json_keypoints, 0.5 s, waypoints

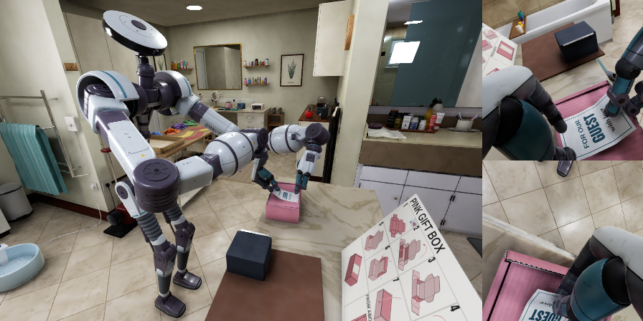R 660 22 101, 74 4 -67, -66 26 -71, 0, tips 22 51 153, 25 66 155, 9 56 78. L 755 41 112, -21 -1 -98, -10 99 1, 11, tips 21 -35 153, 23 -80 155, 9 -54 93. Base. Camera 835 -812 585, -34 86 -38, 93 36 -3
{"right": {"points": [571.6, 16.4, 181.3, 666.9, 19.2, 107.8, 653.7, 24.4, 93.6], "thumb": [22.0, 50.6, 152.8], "index": [25.1, 65.8, 154.8], "middle": [8.5, 55.5, 78.2]}, "left": {"points": [780.0, 42.5, 228.8, 753.0, 56.8, 111.7, 756.1, 25.6, 111.4], "thumb": [21.0, -35.4, 153.0], "index": [23.3, -79.9, 154.7], "middle": [8.7, -54.4, 92.8]}, "base": [0.0, 0.0, 0.000]}

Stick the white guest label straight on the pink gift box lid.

{"right": {"points": [571.7, 16.4, 182.3, 666.9, 19.5, 108.5, 653.7, 24.7, 94.4], "thumb": [26.9, 61.5, 149.4], "index": [27.3, 54.3, 150.5], "middle": [8.5, 55.2, 78.5]}, "left": {"points": [779.7, 26.4, 199.9, 753.6, 41.2, 82.6, 756.8, 8.7, 82.4], "thumb": [21.6, -34.8, 153.5], "index": [22.8, -79.9, 154.7], "middle": [8.0, -54.4, 92.8]}, "base": [-0.1, -0.2, 0.000]}
